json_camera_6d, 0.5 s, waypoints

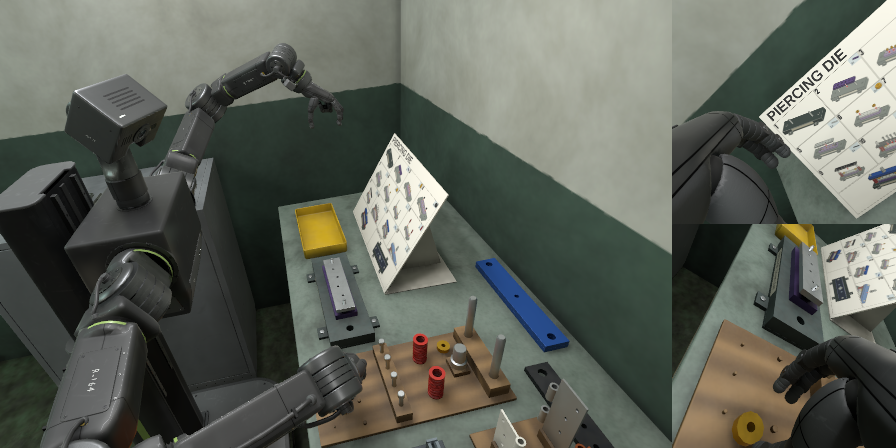R 10 303 687, 9 84 54, 16 -55 82, 40, tips 13 13 104, 20 65 105, 5 65 105, -8 34 55, -18 32 50. L -30 -290 1096, 9 84 54, -98 17 -11, 65, tips 13 0 104, 20 -78 105, 5 -78 105, -8 -34 56, -18 -33 50. Base. Camera 680, -9 -84 -54
{"right": {"position": [0.010, 0.303, 0.687], "rotation": [-0.984, -0.012, 0.178, 0.156, -0.548, 0.822], "gripper": 0.040, "thumb": [0.013, 0.013, 0.104], "index": [0.020, 0.065, 0.105], "middle": [0.005, 0.065, 0.105], "ring": [-0.008, 0.034, 0.055], "little": [-0.018, 0.032, 0.050]}, "left": {"position": [-0.030, -0.290, 1.096], "rotation": [0.185, 0.518, -0.835, -0.979, 0.173, -0.109], "gripper": 0.065, "thumb": [0.013, 0.000, 0.104], "index": [0.020, -0.078, 0.105], "middle": [0.005, -0.078, 0.105], "ring": [-0.008, -0.034, 0.056], "little": [-0.018, -0.033, 0.050]}, "base": [0.000, 0.000, 0.000]}

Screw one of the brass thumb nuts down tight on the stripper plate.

{"right": {"position": [0.014, 0.336, 0.710], "rotation": [-0.983, -0.016, 0.181, 0.160, -0.548, 0.821], "gripper": 0.037, "thumb": [0.013, 0.016, 0.104], "index": [0.020, 0.063, 0.105], "middle": [0.005, 0.063, 0.105], "ring": [-0.008, 0.034, 0.055], "little": [-0.018, 0.032, 0.050]}, "left": {"position": [-0.030, -0.290, 1.096], "rotation": [0.185, 0.518, -0.835, -0.979, 0.173, -0.110], "gripper": 0.065, "thumb": [0.013, 0.000, 0.104], "index": [0.020, -0.079, 0.105], "middle": [0.005, -0.078, 0.105], "ring": [-0.009, -0.034, 0.055], "little": [-0.017, -0.033, 0.049]}, "base": [0.000, 0.000, 0.000]}
